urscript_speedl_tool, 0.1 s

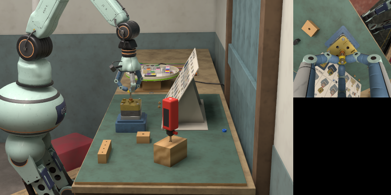R -79 521 1786, 0 100 0, -24 0 97, 18, tips 0 -17 131, 16 8 132, -15 7 132. Base. Camera 693, -1 29 96, 100 2 0

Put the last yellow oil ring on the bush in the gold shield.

speedl(in_tool([0.002, -0.001, 0.040, 0.00, 0.00, 0.00]), a=5)
rq_move(249)
set_thumb([0.000, 0.000, 0.000])
set_index([0.000, 0.000, 0.000])
set_middle([0.000, 0.000, 0.000])
set_base([0.000, 0.000, 0.00])
